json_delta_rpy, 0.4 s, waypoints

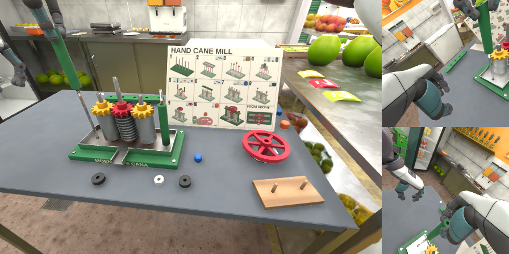R 677 386 348, 2 1 -100, 86 52 2, 13, tips 22 41 152, 35 75 154, 9 75 154. L 672 602 214, 0 0 -100, -97 26 0, 31, tips 22 -32 153, 34 -83 154, 9 -83 154. Base. Head 7 36. Camera 279 12 397, 80 11 -59, 13 -99 0

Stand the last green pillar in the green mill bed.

{"right": {"position": {"x": -0.6, "y": -0.3, "z": -129.4}, "grip": 0.00, "thumb": {"thumb_x": 0.6, "thumb_y": 23.1, "thumb_z": -8.7}, "index": {"index_x": -2.7, "index_y": -13.0, "index_z": -4.6}, "middle": {"middle_x": -0.7, "middle_y": -11.9, "middle_z": -5.6}}, "left": {"position": {"x": -0.3, "y": -0.1, "z": 0.2}, "grip": 0.25, "thumb": {"thumb_x": 0.2, "thumb_y": 0.0, "thumb_z": 0.1}, "index": {"index_x": 0.0, "index_y": 0.1, "index_z": 0.0}, "middle": {"middle_x": 0.0, "middle_y": -0.1, "middle_z": 0.0}}, "base": {"forward": 0.0, "left": 0.1, "turn_left": 0.0}, "head": {"pan": 0.2, "tilt": 0.0}}
